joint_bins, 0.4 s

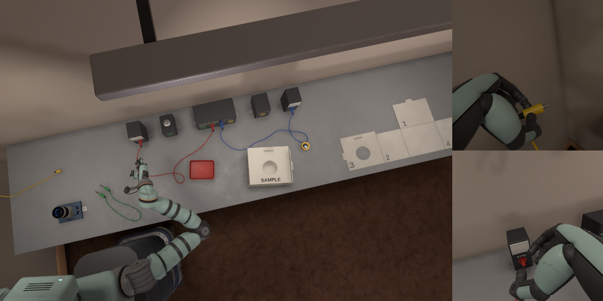R joints 27 57 1 131 67 -86 122, 524 -252 218, 45 64 -62, 82 -58 0, 15, tips 14 20 90, 14 59 91, 5 37 62. L joints 51 80 -35 81 72 -76 117, 617 539 152, 40 -17 -90, -38 -93 1, 1, tips 14 -28 90, 15 -47 92, 6 -37 53. Torso joints 203. Base. Camera 255 -614 1510, 19 -5 -98, -23 -97 0

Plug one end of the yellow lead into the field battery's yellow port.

128 128 128 128 128 128 128 49 128 128 128 128 128 128 128 128 128 128 128 128 128 128 128 128 0 128 128 128 128 128 128 128 128 128 128 128 110 128
